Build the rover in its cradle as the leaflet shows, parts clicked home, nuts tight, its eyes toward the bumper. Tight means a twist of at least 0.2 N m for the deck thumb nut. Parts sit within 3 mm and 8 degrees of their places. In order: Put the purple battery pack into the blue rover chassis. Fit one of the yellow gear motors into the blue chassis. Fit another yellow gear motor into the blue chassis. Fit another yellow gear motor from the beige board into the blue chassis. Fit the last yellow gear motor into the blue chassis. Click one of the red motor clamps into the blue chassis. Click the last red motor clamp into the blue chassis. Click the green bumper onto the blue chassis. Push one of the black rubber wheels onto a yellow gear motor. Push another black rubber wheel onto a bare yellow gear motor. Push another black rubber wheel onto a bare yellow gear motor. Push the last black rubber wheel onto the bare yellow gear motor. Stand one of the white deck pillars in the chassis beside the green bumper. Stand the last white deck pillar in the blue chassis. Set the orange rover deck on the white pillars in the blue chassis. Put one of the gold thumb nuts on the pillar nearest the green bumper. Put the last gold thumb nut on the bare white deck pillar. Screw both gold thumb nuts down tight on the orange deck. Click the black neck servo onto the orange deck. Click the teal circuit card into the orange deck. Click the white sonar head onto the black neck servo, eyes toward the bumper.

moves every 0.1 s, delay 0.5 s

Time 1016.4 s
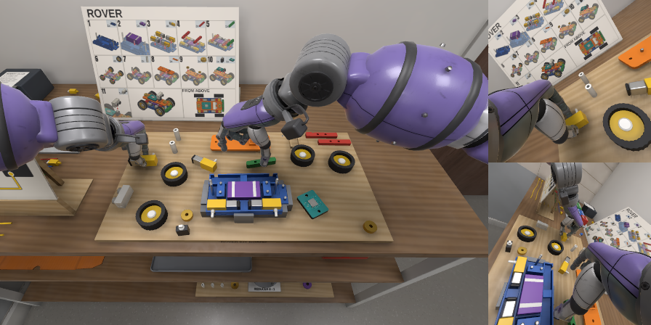C550 R503587326500600500410500544052t515501624i515592625m507544575r490541566e593548288 L441606340498600500509500400006t515468624i516441625m507455563r490457556e393526270 E500550

R500488505489503505500 Lt501493498i501507498
R500484507485504507500 Lt500501500i500499500
R500483508484505507500 Lt500501500
R500481508483505508500 Lt500502500i500499500
R500481507483505508500 L500499500t500502500i500498500
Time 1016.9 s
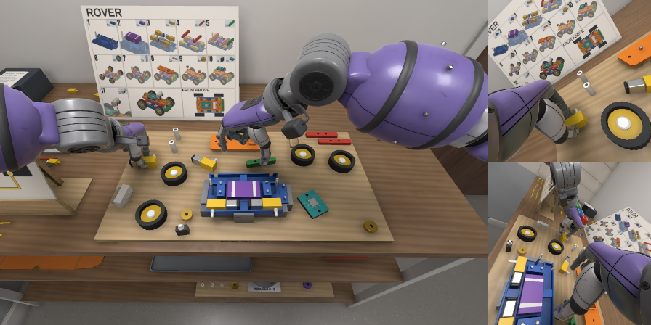C551 R503587326500600500410500544052t515501624i515592625m507544575r490541566e593548288 L442607340498600500509500400006t515468624i516441625m507455563r490457556e393527270 E500550

R501482506483505508500 L500498500t500505500i499494500m500500502r500501502
R500482507483505508500 L500496500i499493499r500501505
R500483506483505507500 L500494499t500502500i500495500m500501507r500501505
R501483506483505507500 L500492499500501499500i500498500m500503506r500501505
R501483505484505507500 L500490499m500501507r500501505
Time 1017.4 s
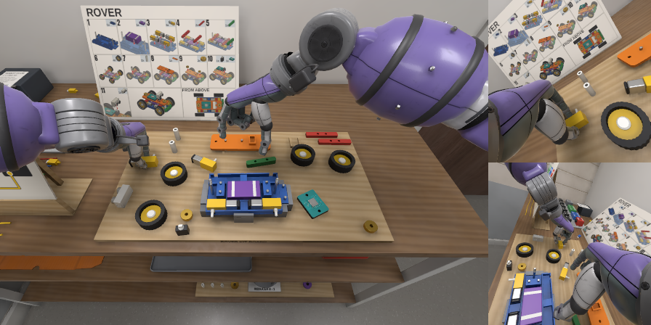C551 R502578329487595473414502551052t515501624i515592625m507544575r490541566e590546290 L442607340498600500509500400010t515471624i516439626m507455563r490457556e393527270 E500550

R501484505484505507500 L500489500500501499500t500501500i500499500m500500505r500501504
R500483505483504508500 L500489500500501499500r500501503
R500483505483504508500e494498503 L499492500r500501502
R500483506483505508500 L500496499500500499500m499500501
R500484505483505507500
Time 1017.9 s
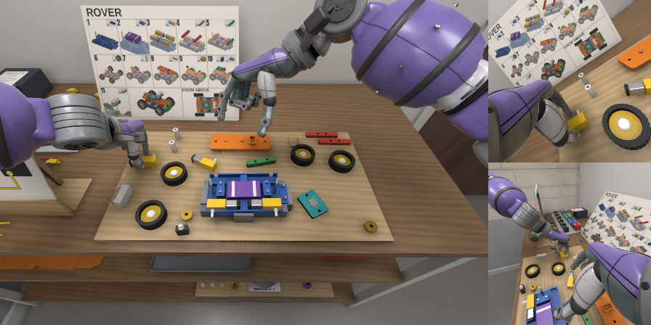C551 R502568331471580447418508557052t515501624i515592625m507544575r490541566e586546292 L442604339499600500508500400016t515475624i515431625m507457569r490458562e392526268 E500550

R500484505483505507500
R501484504483505507500 Lm500500501
R500483504483505508500
R500484504483505508500
R500484504483505508500
